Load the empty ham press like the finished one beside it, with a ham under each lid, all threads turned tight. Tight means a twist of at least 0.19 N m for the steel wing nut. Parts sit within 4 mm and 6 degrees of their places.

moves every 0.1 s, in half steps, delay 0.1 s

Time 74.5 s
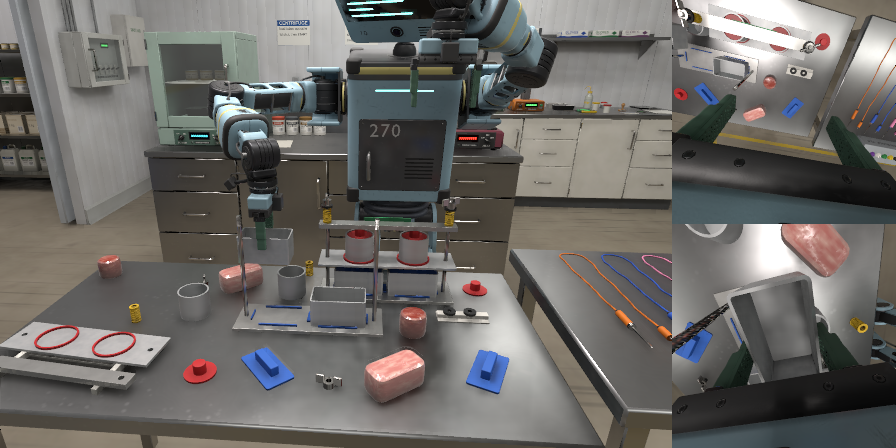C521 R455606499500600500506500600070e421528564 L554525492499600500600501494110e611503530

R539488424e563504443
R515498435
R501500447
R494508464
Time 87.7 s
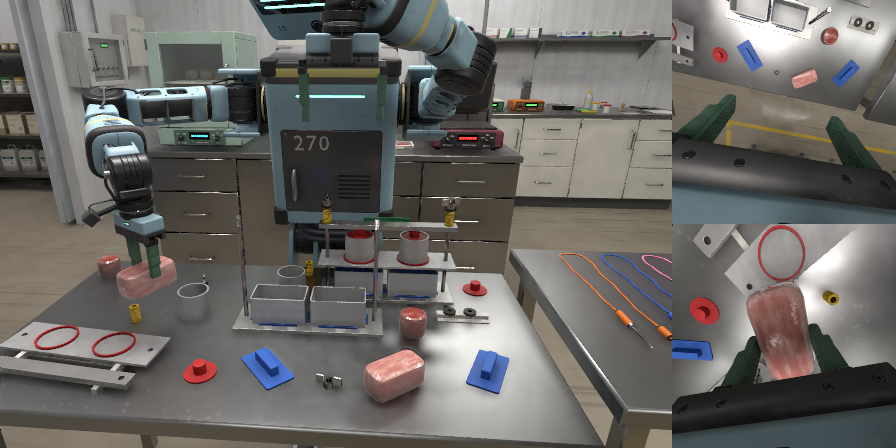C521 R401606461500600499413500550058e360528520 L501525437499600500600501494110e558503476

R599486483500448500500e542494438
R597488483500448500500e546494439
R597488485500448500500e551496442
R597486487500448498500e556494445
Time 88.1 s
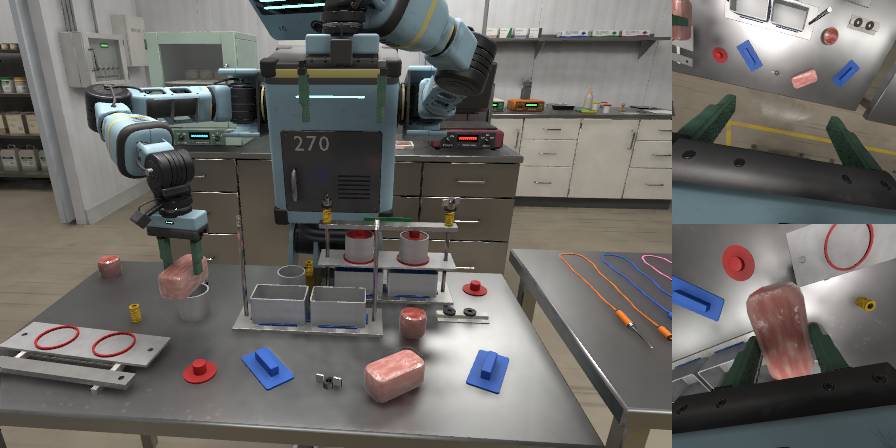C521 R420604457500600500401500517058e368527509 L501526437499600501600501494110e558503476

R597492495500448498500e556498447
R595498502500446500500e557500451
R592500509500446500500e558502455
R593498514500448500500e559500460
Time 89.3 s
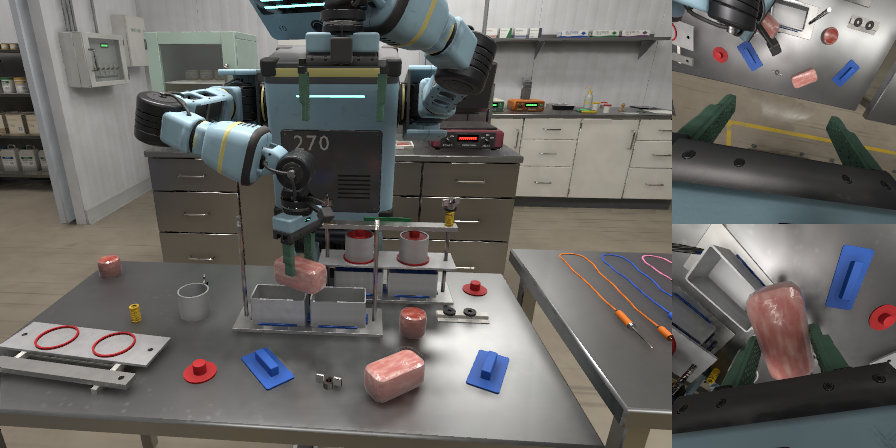C521 R482608468500600500457500410058e412531483 L501525437499600500600501494110e558503476

R566520531500454500500e563516488
R555516525500462500500e552512493
R539512518500472500500e538508496
R525510513500482500500e524508499
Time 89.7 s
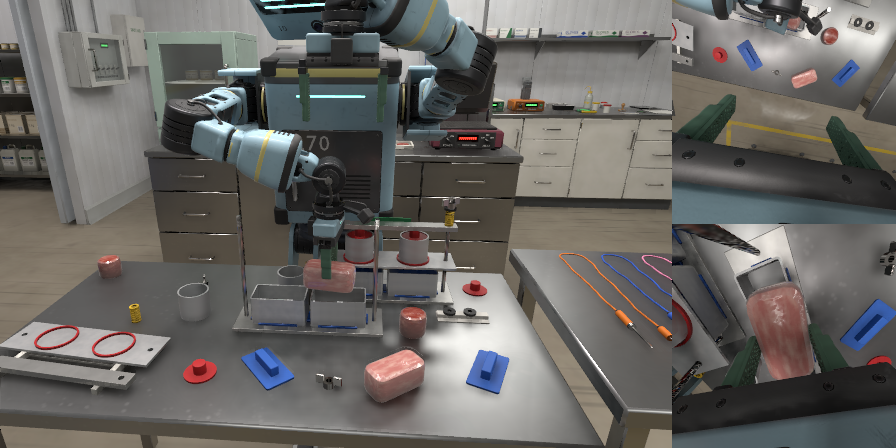C521 R495612474500600500486500401058e421534481 L501525437499600500600501494110e558503476

R513504505500492498500e512504499
hold
hold
R498496500500500500500
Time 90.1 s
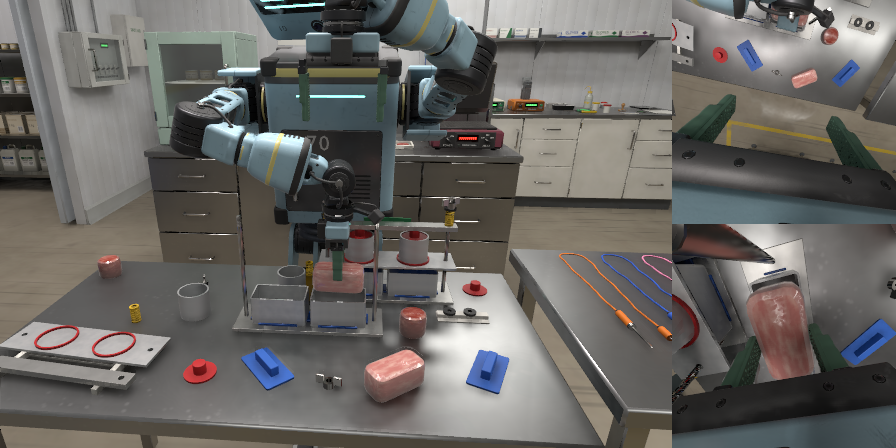C521 R498614475501600500494500400058e425535481 L501525437499600500600501494110e558503476

R500498500
R502508500
R502520502
R500530502
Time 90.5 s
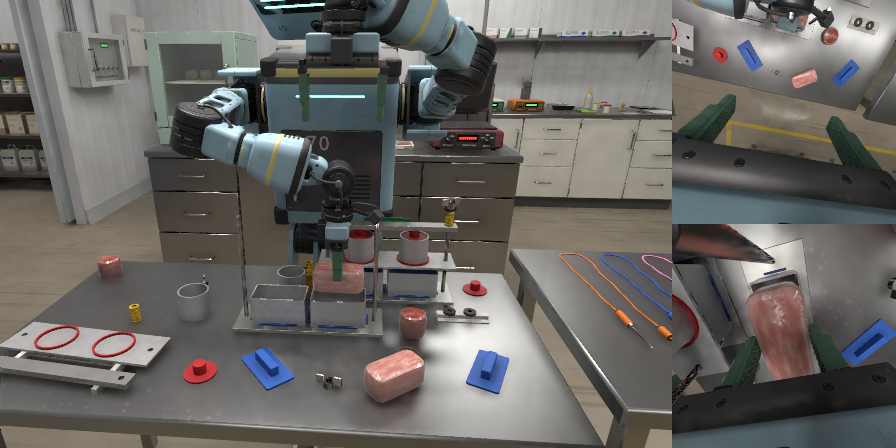C521 R498615475501600500494500400058e425535481 L501525437499600500600501494110e558503476

R500536500
R498538500
R498534500498500500500
R498526500
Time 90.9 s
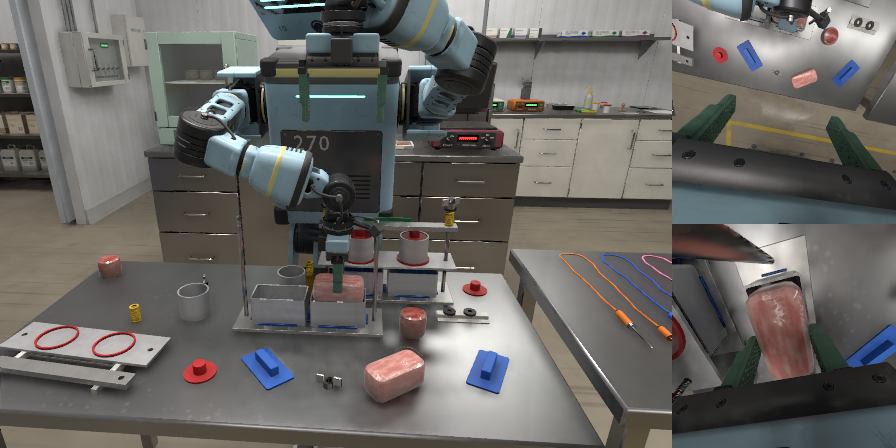C521 R498624475500600500494500400058e426542481 L501525437499600500600501494110e558503476

R500516500
R500508500
hold
hold
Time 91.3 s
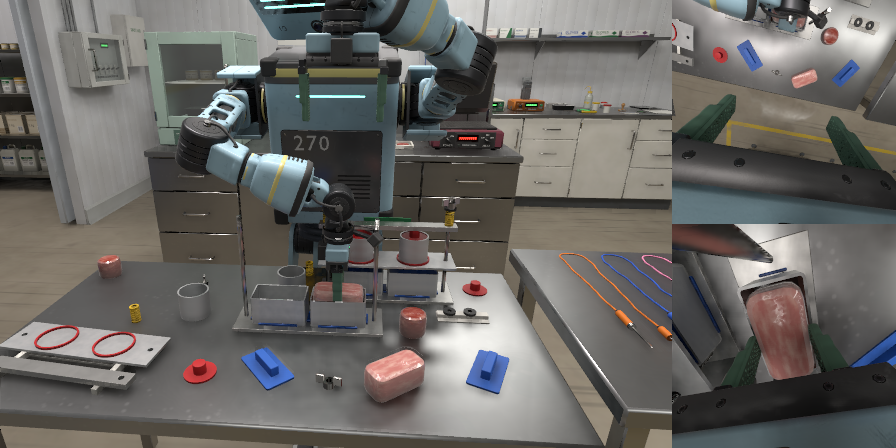C521 R498627475500600499494499400058e427543481 L501525437499600500600501494110e558503476

hold
R500500500500500500512
hold
hold
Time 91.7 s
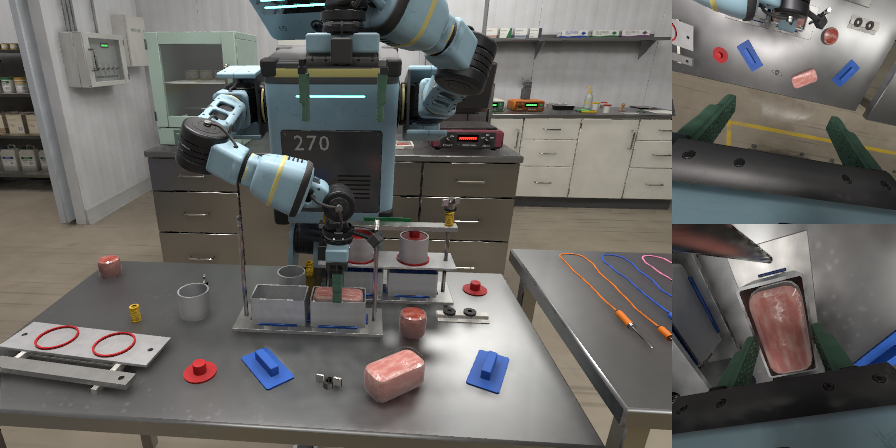C521 R498627475500600499494499400070e427543481 L501525437499600500600501494110e558503476

hold
hold
hold
R498472500
R496442501e489458494
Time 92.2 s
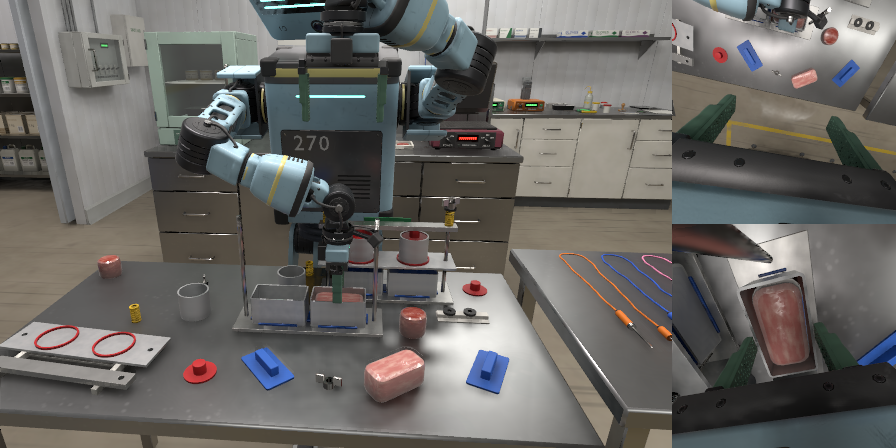C521 R498627475500600500494500400070e427543481 L501525437499600500600501494110e558503476

R487418499e478442495 L500496500
R478410501e467442499 L500494500e503488503
R460416503e452446504 L500496500e505484505
R444426504 L502504500500502500500e507490505
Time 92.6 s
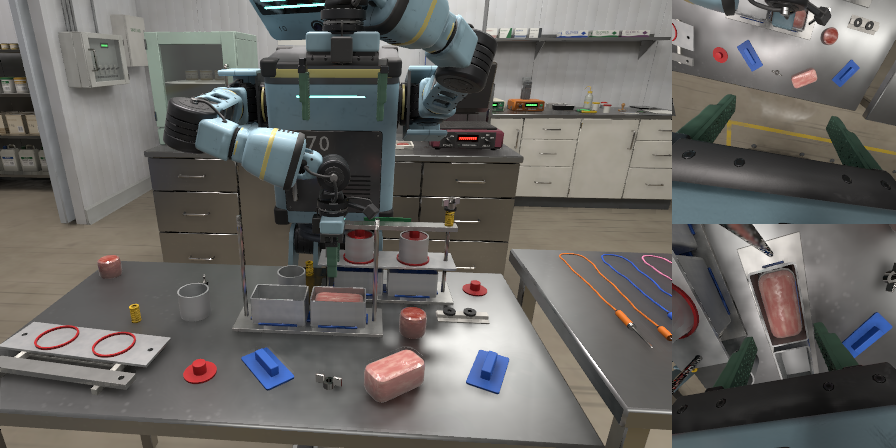C521 R494609475500600499494499400070e422533481 L501525437499600500600501494110e558502476

R424438506502498500500 L505524497500508500500e516500500
R408446508 L511546494500512500468e527506500
R397454508500498502500 L518578488500520500500e538516498
R395454507 L523598485500526500500e544532495
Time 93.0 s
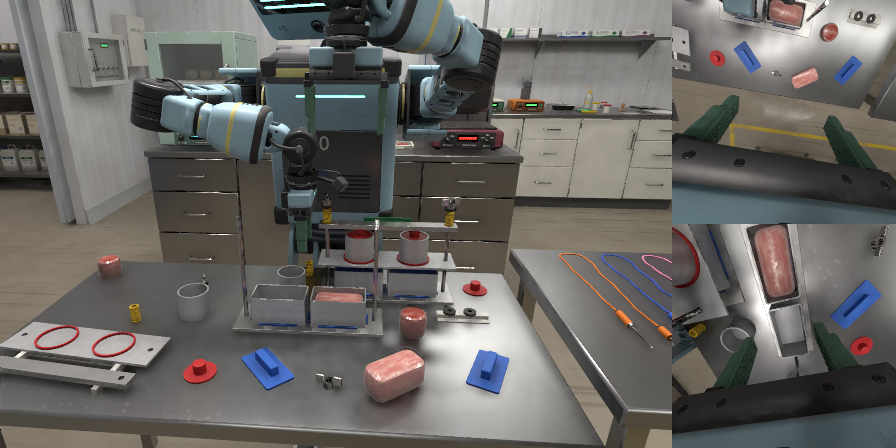C521 R476595477501600499495500400070e405523485 L503532436499600500599501487096e562502477

R393462507 L527612484502528500500e541554489
R390464504502498500500 L527610484500530500500e537560490
R388466502 L527608484500530500500e534558495
R387470500 L528612486500528500500e528558496
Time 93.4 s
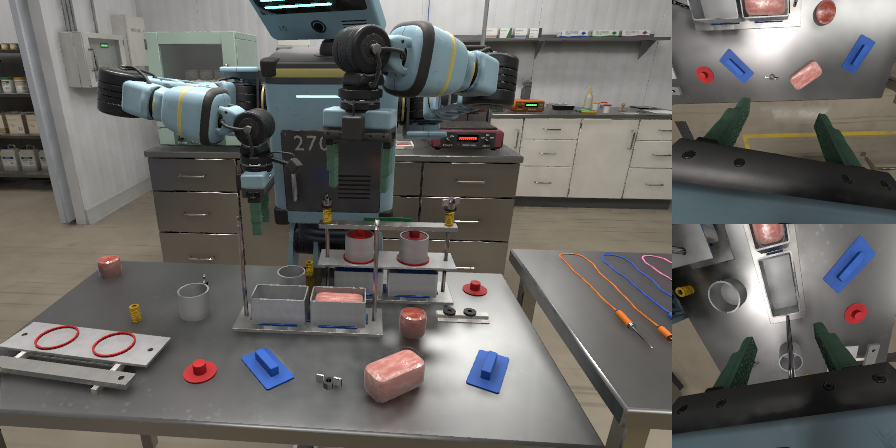C521 R453587478501600500497500400070e382517497 L508556432499600500594501466078e571511475

R387470496500500502500 L527612484500528500500e524558497
R388468492 L525610484500530500500e520564498
R389470487500502502500 L525610484500530500500
R390470485 L525608484498530500500
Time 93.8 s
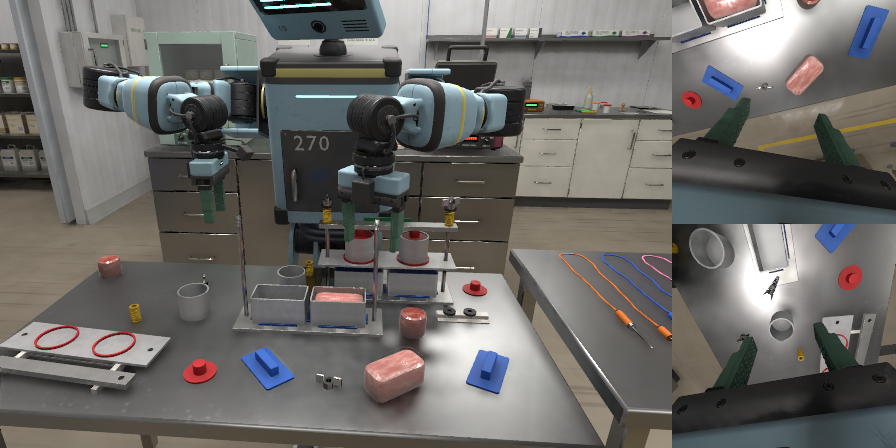C521 R428580477501600500497500400070e364517516 L514581429500600501584501446078e576525474

R401472487500502502500 L527610482498528500500
R416478490 L527612484500528500500
R437482491500502502500 L527610484500530500500
R456488495 L525606484500528500500e493546506
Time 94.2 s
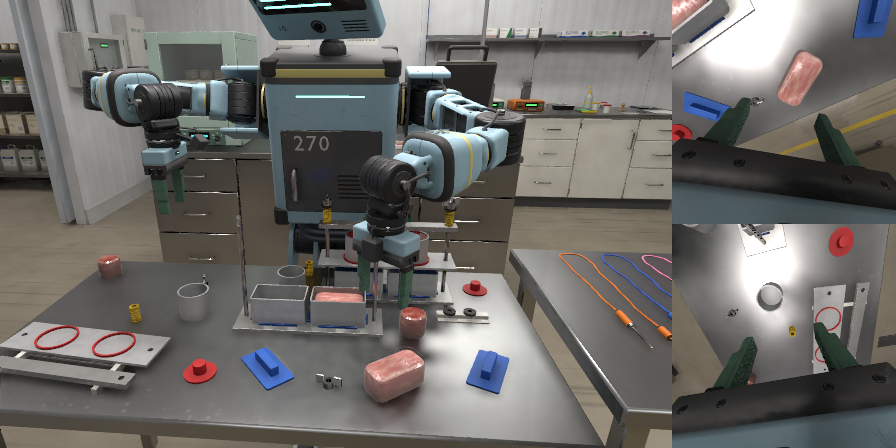C521 R407575475500600500495500400070e355519530 L520605426500600501570501429078e578538475

R477494497 L523596485500526500500e489540506
R493498497500502500500 L520580487498522500500e489536506
R500500500 L514562491498516500500e491530504
L509542494500510500500
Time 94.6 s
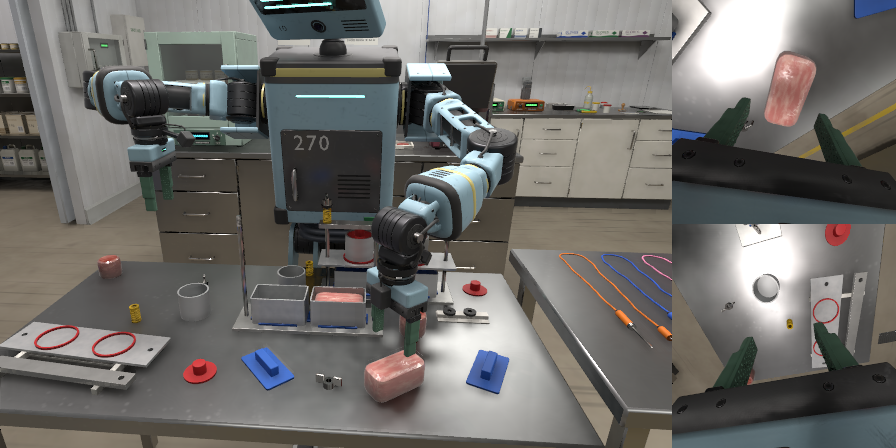C521 R403573475500600500494500400070e354519534 L525625423500600501556501417078e576548476

L505522497500506500500
R500500500
hold
hold
L500510502
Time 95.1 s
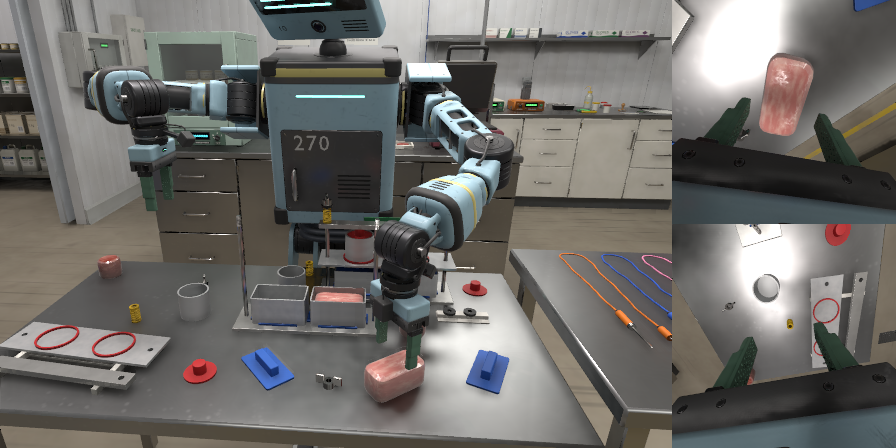C521 R403573475500600500494500400070e354519534 L526629422500600501552501415078e575551477

L501522504500498498500
L500534502
L500538500
L500534500
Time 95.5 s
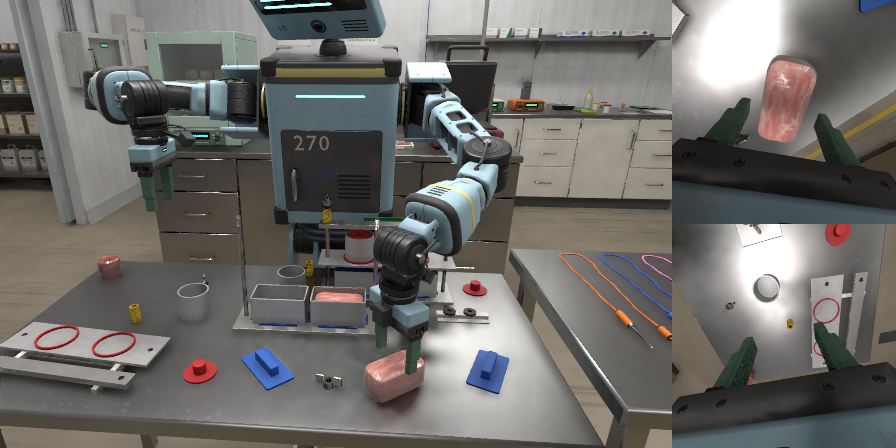C521 R403573475500600500494500400070e354519534 L526633423501600500553500415078e573553477

L500522500
L500510500
hold
L500500500
